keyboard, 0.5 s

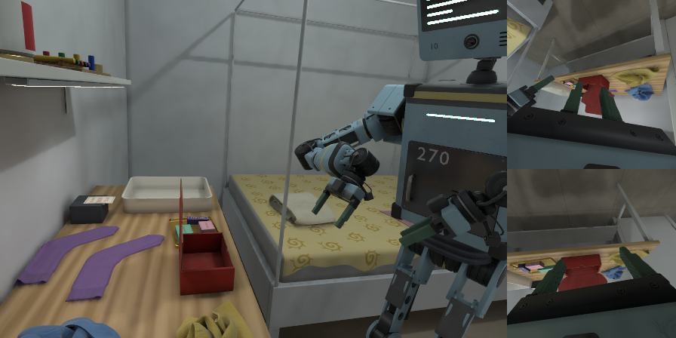R 254 350 886, -52 81 -27, 46 0 -89, 99. L 366 285 631, -62 71 34, -49 0 -87, 32. Base. Camera 523, 2 24 97, 100 -7 0

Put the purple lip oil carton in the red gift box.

B 107 -74 0.8
